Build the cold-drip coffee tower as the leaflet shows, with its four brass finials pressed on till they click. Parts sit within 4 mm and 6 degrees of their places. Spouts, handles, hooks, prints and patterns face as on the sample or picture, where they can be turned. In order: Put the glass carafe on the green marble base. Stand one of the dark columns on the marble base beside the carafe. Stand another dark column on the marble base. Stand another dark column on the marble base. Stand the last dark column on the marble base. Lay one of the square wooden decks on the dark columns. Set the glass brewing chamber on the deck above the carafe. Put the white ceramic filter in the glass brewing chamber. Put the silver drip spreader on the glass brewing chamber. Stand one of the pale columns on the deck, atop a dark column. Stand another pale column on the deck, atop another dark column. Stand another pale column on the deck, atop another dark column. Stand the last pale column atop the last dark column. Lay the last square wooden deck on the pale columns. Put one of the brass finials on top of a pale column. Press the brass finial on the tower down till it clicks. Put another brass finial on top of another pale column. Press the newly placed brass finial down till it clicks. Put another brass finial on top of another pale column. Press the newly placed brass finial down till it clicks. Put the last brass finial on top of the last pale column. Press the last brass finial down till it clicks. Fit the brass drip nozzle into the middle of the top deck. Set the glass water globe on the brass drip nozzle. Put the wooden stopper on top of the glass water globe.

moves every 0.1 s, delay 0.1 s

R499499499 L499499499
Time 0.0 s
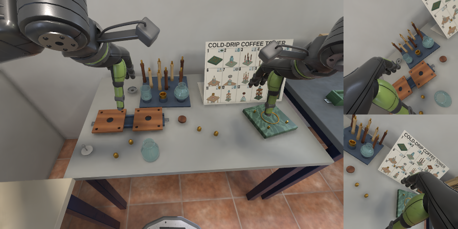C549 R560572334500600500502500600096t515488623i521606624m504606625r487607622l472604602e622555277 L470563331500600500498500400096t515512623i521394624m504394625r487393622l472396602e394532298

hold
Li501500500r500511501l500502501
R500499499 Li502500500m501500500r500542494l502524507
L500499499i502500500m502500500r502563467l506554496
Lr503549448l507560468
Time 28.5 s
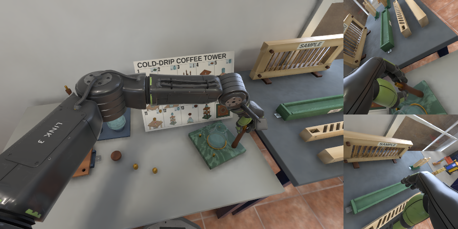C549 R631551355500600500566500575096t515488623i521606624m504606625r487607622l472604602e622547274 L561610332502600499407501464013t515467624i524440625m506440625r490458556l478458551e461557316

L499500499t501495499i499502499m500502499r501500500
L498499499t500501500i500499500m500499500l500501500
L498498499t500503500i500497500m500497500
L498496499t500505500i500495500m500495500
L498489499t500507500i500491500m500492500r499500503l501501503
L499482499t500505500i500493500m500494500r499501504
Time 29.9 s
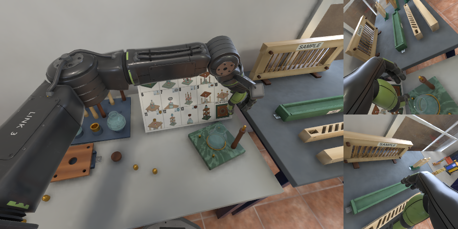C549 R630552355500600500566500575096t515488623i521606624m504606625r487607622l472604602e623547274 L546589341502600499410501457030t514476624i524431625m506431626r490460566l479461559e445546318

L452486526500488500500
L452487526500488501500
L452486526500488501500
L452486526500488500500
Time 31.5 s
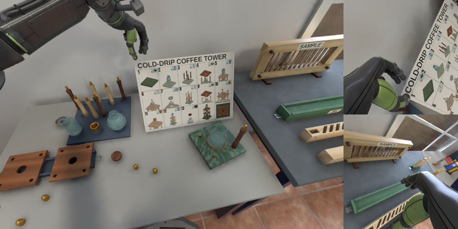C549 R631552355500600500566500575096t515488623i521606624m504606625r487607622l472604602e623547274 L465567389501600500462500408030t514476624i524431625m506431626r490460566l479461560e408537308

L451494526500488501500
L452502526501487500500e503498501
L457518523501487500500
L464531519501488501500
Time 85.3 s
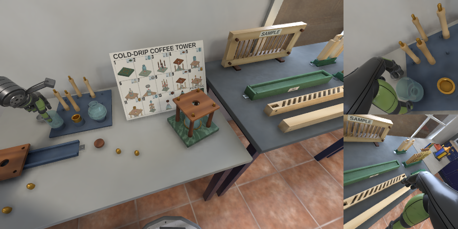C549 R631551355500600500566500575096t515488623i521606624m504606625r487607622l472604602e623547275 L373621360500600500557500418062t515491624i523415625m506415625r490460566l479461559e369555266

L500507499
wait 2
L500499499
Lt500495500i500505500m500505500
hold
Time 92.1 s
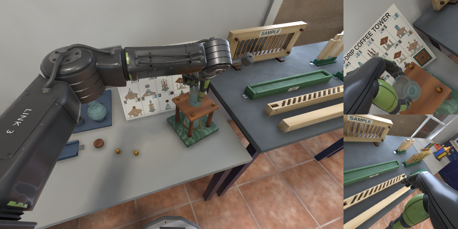C549 R631551355500600500566500575096t515488623i521606624m504606625r487607622l472604602e622547275 L522594362500600500521500402046t515484624i524423625m506423625r490457556l478458551e451545318

L499500499t500488499i500505500m499506499
L499499499t500496500i500502500m500502500
L499498498t500501500i500499500m500499500
L499497498t500503500i500497500m501497500
L499491498t500505500i500495500m500495500e502492499
L499483499t500506500i500494500m500494500r500502504l500502504
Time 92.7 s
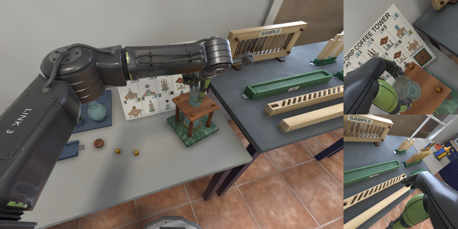C549 R630551355500600500566500575096t515488623i521606624m504606625r487607622l472604602e622547274 L522593362499600500521500402053t515488624i524420625m506420625r490457556l478458551e451543317

L499476499t500503500m500496500r500501503l500501503
L499474498r500502507l501502506
L499475499
L499480499r500500504l500500503
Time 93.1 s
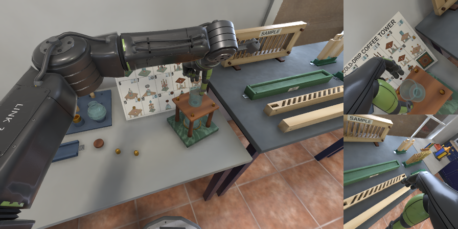C549 R631551355500600500566500575096t515488623i521606624m504606625r487607622l472604602e622547274 L522583362499600500521500402060t515491624i524416625m506416625r490460563l479461557e452538317

L499488499r500500502l500500502
L499495499r500500502
hold
Ll501500501
B500500501
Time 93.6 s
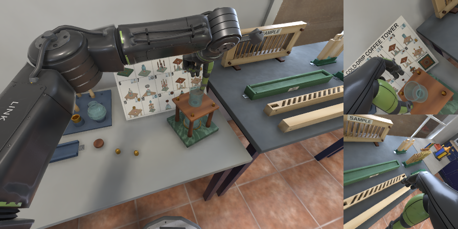C549 R631551355500600500566500575096t515488623i521606624m504606625r487607622l472604602e622547274 L522580362499600500521500402060t515491624i524416625m506416625r490459565l479461559e452537316

B500500510
B500500526
B500500544
B500500557
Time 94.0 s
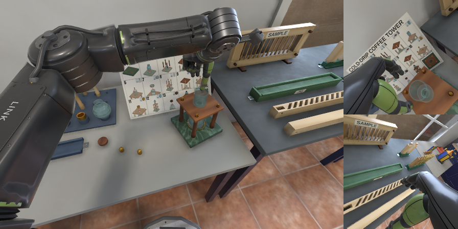C549 R630551355500600500566500575096t515488623i521606624m504606625r487607622l472604602e622547275 L522580362499600500521500402060t515491624i524416625m506416625r490459566l479461559e451537317

B500500564
B499500564
B499500558
B500500547
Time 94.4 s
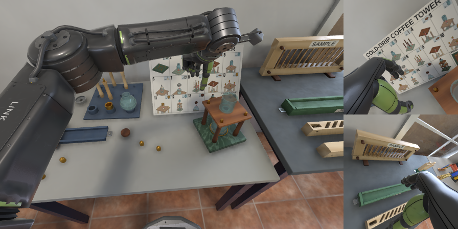C549 R630551355500600500566500575096t515488623i521606624m504606625r487607622l472604602e622547274 L522581362499600500521500402060t515491624i524416625m506416625r490459566l479461559e452537316

B500500532
B500500514
hold
hold
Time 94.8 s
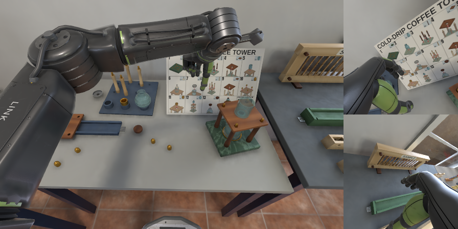C549 R631551355500600500566500575096t515488623i521606624m504606625r487607622l472604602e622547274 L522580362499600500521500402060t515491624i524416625m506416625r490459566l479461559e452537316

hold
hold
hold
L499499499i500499500m500501500
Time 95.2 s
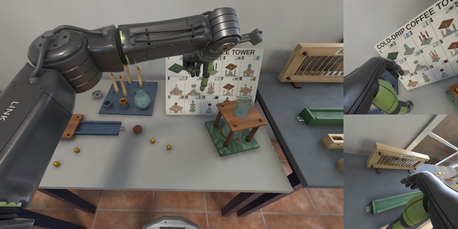C549 R630551355500600500566500575096t515488623i521606624m504606625r487607622l472604602e622547274 L522580362499600500521500402060t515491624i524416625m506416625r490459566l479461559e452537316

Lt500505501i498493501m499512496
Lt500513501i495486501m498529481
Lt500518499i494482499m499535463
Lt500515497i493487497m501524459
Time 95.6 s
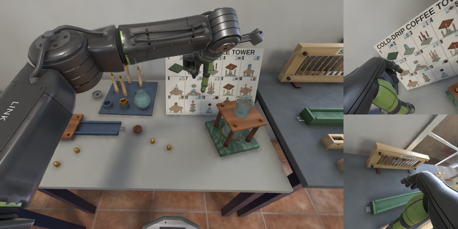C549 R630551355500600500566500575096t515488623i521606624m504606625r487607622l472604602e622547274 L522580362499600500521500402066t515504625i519400626m505446604r490459566l479461559e452537316

Li496494498m501511474
Lt500504499
Lm500501494
hold
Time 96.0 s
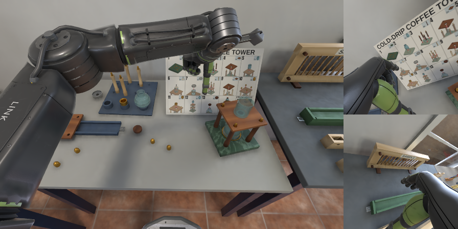C549 R631551355500600500566500575096t515488623i521606624m504606625r487607622l472604602e622547274 L522580362499600500521500402072t515513623i515395624m506457577r490459566l479461559e452537316

L496496498t500483502i499511502
L492490497t500488502
L480490495500499500500t500487500i500514500
L465498491500498500500t500491500i500510500
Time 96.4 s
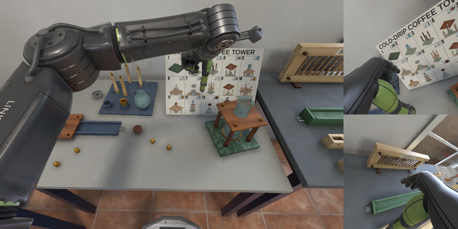C549 R630551355500600500566500575096t515488623i521606624m504606625r487607622l472604602e622547274 L518578361499600500521500402052t515499625i515407626m506456574r490459566l479461559e448536317

L454506488500496499500t500491500i500510500
L449511487499493499500t500489500i500512500e455505498
L448512487499491500500t500491500i500511500
L448512487499489500500t500491500i500511500
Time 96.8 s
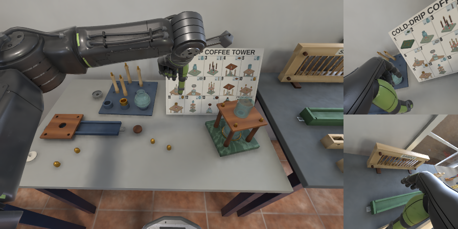C549 R631551355500600500566500575096t515488623i521606624m504606625r487607622l472604602e623547274 L498582356500600500530500405032t515486625i515422626m506456574r490459566l479461559e429538316

L449512487499489500500t500492500i500512500
L448512487499488500500t500491500i500506500
L448512487499488499500t500490500i500507500e462504486
L448512487499488499500t501494498i501509498e462495482
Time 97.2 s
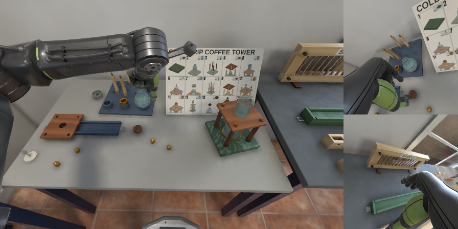C549 R631551355500600500566500575096t515488623i521606624m504606625r487607622l472604602e623547274 L476588351501600499546499411017t515475625i515432626m506457574r490459566l479461559e411541311

L448512487499489500500t500496500i500504500e461495479
L448512486499489500500t501491498i501509498m500500499r500500499l500500499e464502478
L449512487499488500500t499499500i499498500m501500500r500500501l500500501
L449512487499488499500i499497500r500500501
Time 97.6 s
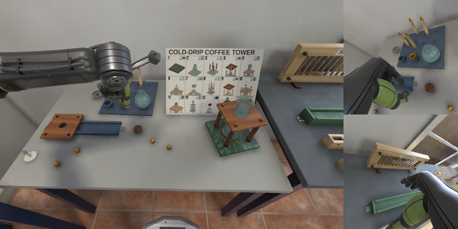C549 R631551355500600500566500575096t515488623i521606624m504606625r487607622l472604602e623547274 L457592347502600499559498419005t516468624i516440625m506457574r490459565l479461559e399541304

L448512487499489499500t499504501i499495501m500500501l500500501
L448512487499489500500
L449512487499488500500e470506467
L449512487499488500500e472504465
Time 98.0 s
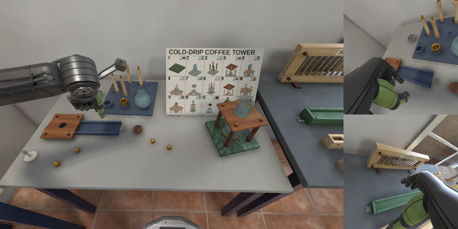C549 R631551355500600500566500575096t515488623i521606624m504606625r487607622l472604602e623547275 L432599341504600498573496432011t514472624i515435625m506456575r490459566l479461560e381546288

L449512487499489500500
L449512487499489500500
L448512487500488499500
L448512487500488499500
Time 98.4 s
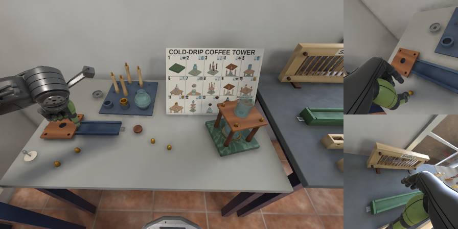C549 R631551355500600500566500575096t515488623i521606624m504606625r487607622l472604602e623547275 L411604336505600498584494446011t514472624i515435625m506456575r490459566l479461560e371549272

L449512487499488500500
R500499499 L449512488499489500500
L449512488500489500500
L449511487500488499500
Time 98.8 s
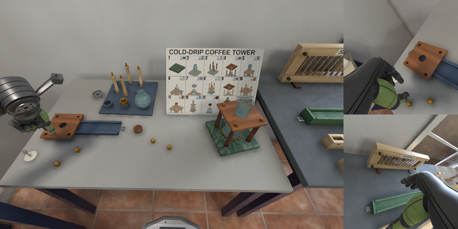C549 R631551355500600500566500575096t515488623i521606624m504606625r487607622l472604602e623547275 L388610331506600498592493461011t514472624i515435625m506456575r490459566l479461560e366551257

L449512487500489499500
L449513487500491500500
L453517488500492500500
L460524489500494500500
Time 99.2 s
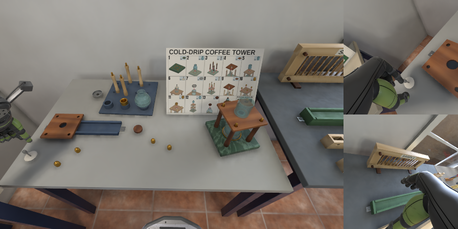C549 R631551355500600500566500575096t515488623i521606624m504606625r487607622l472604602e623547275 L367616326508600498596492474011t514472624i515435625m506456575r490459566l479461560e365552247

L472527492
L486524496500499501500
L496516499
hold
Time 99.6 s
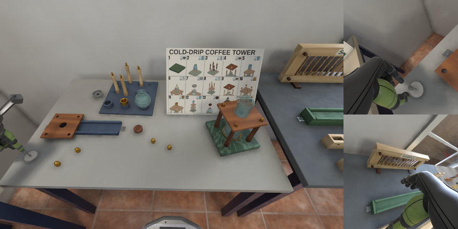C549 R631551355500600500566500575096t515488623i521606624m504606625r487607622l472604602e623547275 L359626324508600498597492477011t514472624i515435625m506456575r490459566l479461560e365553246

hold
hold
L500499499
L500503500
L500509501
